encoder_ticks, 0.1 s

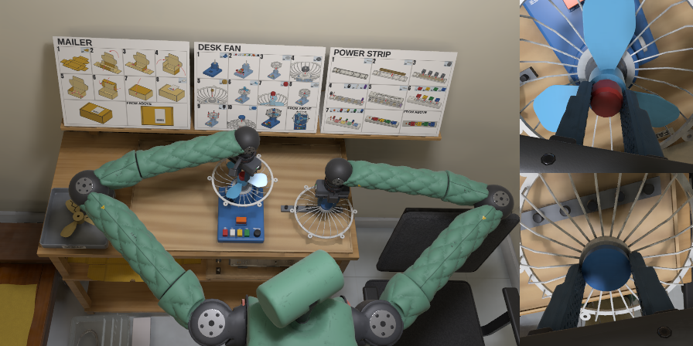R joints 109 51 -94 134 -74 89 -97, 531 -150 148, 0 0 -100, -2 -100 0, 43. L joints 108 48 -89 123 108 -96 -145, 600 150 209, 0 0 -100, 65 76 0, 28. Torso joints 507. Camera -361 220 1762, 53 -7 -85, -2 -100 7
3288,2629,977,3572,1202,3065,947,43,3281,2599,1040,3452,3280,957,404,28,507

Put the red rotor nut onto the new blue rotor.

3288,2629,977,3571,1202,3066,947,33,3275,2599,1048,3452,3277,952,344,0,508
